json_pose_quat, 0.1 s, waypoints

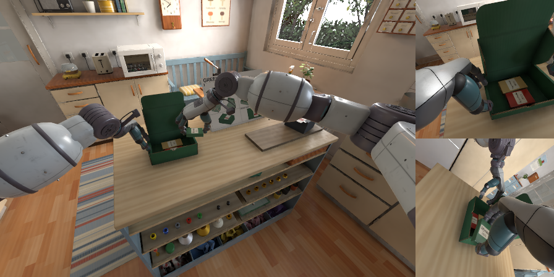R 783 -165 142, 26 0 -97, 25 97 6, 69, tips 22 12 153, 30 101 155, 6 102 154. L 827 49 89, 0 -38 -92, -99 -10 4, 47, tips 22 -25 153, 31 -93 154, 6 -93 154. Base. Head -19 38. Camera 205 -28 551, 75 -26 -61, -33 -95 0
{"right": {"position": [0.783, -0.165, 0.142], "rotation": [0.131, 0.127, 0.983, 0.015], "gripper": 0.069, "thumb": [0.022, 0.012, 0.153], "index": [0.030, 0.101, 0.155], "middle": [0.006, 0.102, 0.154]}, "left": {"position": [0.827, 0.049, 0.089], "rotation": [0.144, 0.731, -0.654, 0.130], "gripper": 0.047, "thumb": [0.022, -0.025, 0.153], "index": [0.031, -0.093, 0.154], "middle": [0.006, -0.093, 0.154]}, "base": [0.000, 0.000, 0.000], "head": [-0.332, 0.661]}

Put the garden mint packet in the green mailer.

{"right": {"position": [0.833, -0.078, 0.118], "rotation": [0.157, 0.000, 0.988, 0.002], "gripper": 0.055, "thumb": [0.023, 0.027, 0.152], "index": [0.030, 0.091, 0.154], "middle": [0.006, 0.096, 0.153]}, "left": {"position": [0.826, 0.048, 0.074], "rotation": [0.145, 0.735, -0.650, 0.128], "gripper": 0.049, "thumb": [0.021, -0.023, 0.153], "index": [0.030, -0.093, 0.154], "middle": [0.005, -0.091, 0.154]}, "head": [-0.318, 0.664]}
